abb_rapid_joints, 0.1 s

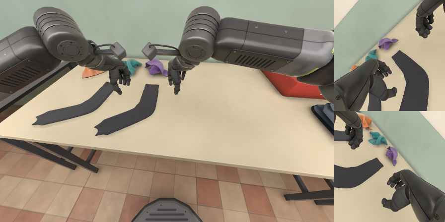R joints 125 26 -91 100 76 -78 65, 565 -28 133, 0 0 -100, 98 21 0, 42, tips 15 18 124, 21 76 125, 4 76 125, -13 76 121, -28 78 109. L joints 111 47 -74 107 74 -84 47, 565 171 132, 0 0 -100, -98 21 0, 43, tips 15 -18 124, 21 -76 125, 4 -76 125, -13 -76 122, -28 -78 109. Torso joints 131. Base. Head 0 34. Camera 207 1 398, 66 0 -75, 0 -100 0
T_ROB_R: MoveAbsJ [124.7,26.3,-91.1,100.3,76.1,-77.7,64.7], vmax, fine, tool0;
T_ROB_R: g_MoveTo 42.4;
T_ROB_R: Set_thumb [15.0,18.3,124.2];
T_ROB_R: Set_index [21.1,75.8,125.0];
T_ROB_R: Set_middle [4.2,75.6,125.3];
T_ROB_R: Set_ring [-12.6,76.1,121.4];
T_ROB_R: Set_little [-27.7,77.7,109.0];
T_ROB_L: MoveAbsJ [111.5,47.2,-73.9,107.2,73.6,-84.1,47.2], vmax, fine, tool0;
T_ROB_L: g_MoveTo 42.6;
T_ROB_L: Set_thumb [15.1,-18.1,124.0];
T_ROB_L: Set_index [20.7,-75.7,125.4];
T_ROB_L: Set_middle [3.8,-75.7,125.1];
T_ROB_L: Set_ring [-12.6,-75.8,121.8];
T_ROB_L: Set_little [-27.7,-77.6,108.9];
Set_torso [131.1];
Set_base [0.0,0.0,0.0];
Set_head [-0.1,34.4];

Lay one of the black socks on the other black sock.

T_ROB_R: MoveAbsJ [124.7,26.5,-91.0,100.4,76.1,-77.6,64.7], vmax, fine, tool0;
T_ROB_R: g_MoveTo 42.3;
T_ROB_R: Set_thumb [14.9,18.4,124.2];
T_ROB_R: Set_index [20.4,76.4,125.4];
T_ROB_R: Set_middle [4.6,76.4,125.6];
T_ROB_R: Set_ring [-13.0,75.8,121.5];
T_ROB_L: MoveAbsJ [111.5,47.0,-74.0,107.2,73.5,-84.2,47.3], vmax, fine, tool0;
T_ROB_L: g_MoveTo 42.5;
T_ROB_L: Set_thumb [15.3,-18.2,124.0];
T_ROB_L: Set_index [20.6,-76.0,125.6];
T_ROB_L: Set_middle [3.9,-75.5,125.0];
T_ROB_L: Set_ring [-12.1,-76.3,121.3];
T_ROB_L: Set_little [-27.6,-77.6,108.8];
Set_base [11.1,52.6,0.2];
